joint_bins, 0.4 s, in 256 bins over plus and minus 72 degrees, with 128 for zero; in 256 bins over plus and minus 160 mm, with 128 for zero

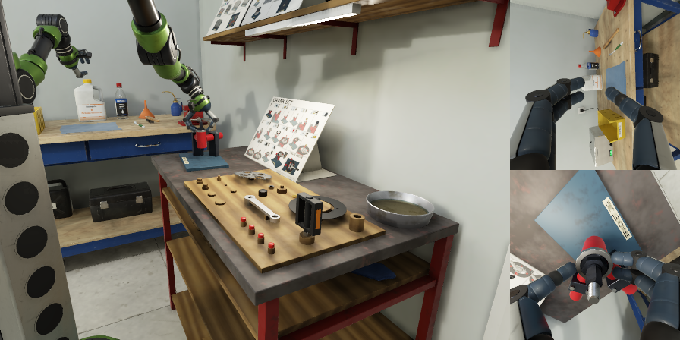R joints -19 42 40 -38 -93 -74, 671 -92 982, 0 1 -100, -8 100 1, 45, tips 0 -33 131, 12 29 130, -12 30 130. L joints 20 8 124 0 -99 0, 612 414 1240, 89 33 -31, -29 -10 -95, 30, tips 0 24 145, 12 -23 146, -12 -23 146. Torso joints 802. Base. Camera -505 -705 1223, 91 29 -30, 30 -95 1

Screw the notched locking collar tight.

132 108 162 147 170 46 90 128 129 126 128 130 129 128 128 128 128 128 128 128 128 128 61 128 128 128 128 128 128 128 128 128 128 128 128 128
